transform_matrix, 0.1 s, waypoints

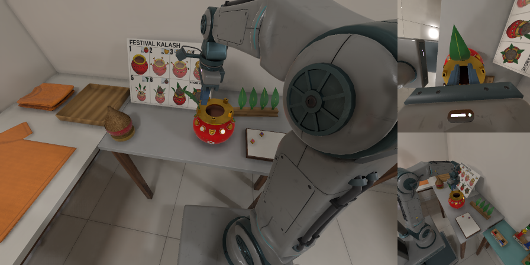R 446 166 203, -2 14 -99, 98 18 1, 19. Base. Camera 0 155 557, 64 4 -77, 6 -100 0
matrix: -0.180 0.983 -0.018 0.446 0.974 0.181 0.135 0.166 0.136 0.007 -0.991 0.203; gripper: 0.019
base: 0.000 0.000 0.000

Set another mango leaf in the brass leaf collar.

matrix: -0.069 0.998 -0.004 0.470 0.990 0.069 0.124 0.157 0.124 0.004 -0.992 0.211
